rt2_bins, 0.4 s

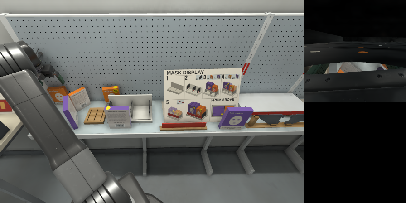R 797 16 174, 26 -15 -95, -49 -87 0, 110. Base. Head -36 42. Camera -100 -49 653, 60 -43 -67, -59 -81 0

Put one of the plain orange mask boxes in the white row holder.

0 127 127 97 127 127 126 1 128 128 128 128 128
